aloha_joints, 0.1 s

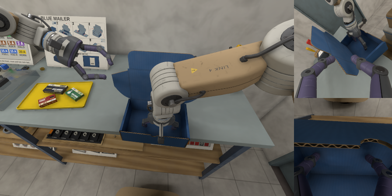R joints 104 -11 -111 92 -69 -3 103, 382 -11 868, 26 0 -97, 1 100 0, 100, tips 0 -59 146, 0 58 146. L joints 105 52 -96 84 -46 57 102, 442 184 1098, -6 -88 -46, -67 38 -64, 34, tips 0 26 146, 0 -25 147. Torso joints 475. Base. Head 6 47. Camera 100 11 1344, 68 7 -73, 11 -99 0
[1.834, 0.909, -1.675, 1.468, -0.810, 0.996, 1.775, 0.27, 0.000, 0.026, 0.146, 0.000, -0.025, 0.147, 1.814, -0.188, -1.939, 1.606, -1.209, -0.061, 1.801, 0.79, 0.000, -0.059, 0.146, 0.000, 0.058, 0.146, 0.475, 0.000, 0.000, 0.000, 0.105, 0.821]

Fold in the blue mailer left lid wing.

[1.682, 0.905, -1.527, 1.366, -0.766, 1.081, 1.988, 0.27, 0.000, 0.025, 0.146, 0.000, -0.025, 0.147, 1.796, -0.191, -1.955, 1.596, -1.196, -0.072, 1.794, 0.79, 0.000, -0.057, 0.147, 0.000, 0.058, 0.147, 0.474, 0.000, 0.000, 0.000, 0.107, 0.820]
